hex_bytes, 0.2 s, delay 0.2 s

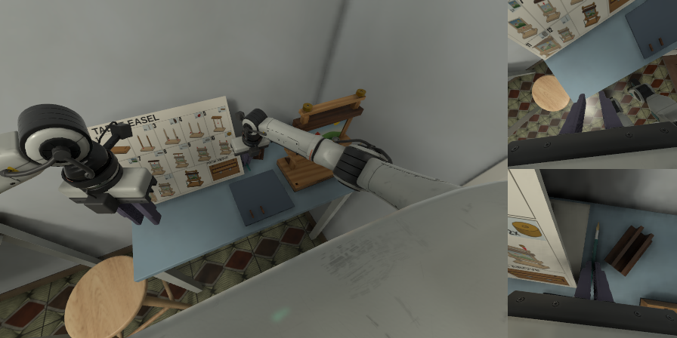R -33 614 509, -14 96 22, 92 5 40, 6. L -248 425 180, 0 100 0, 100 0 1, 30. Base. Head -23 53. Camera 1352, 0 80 61, 100 0 0

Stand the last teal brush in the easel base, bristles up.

80B864600800800800FFF800800800800800800C3D800800800800800
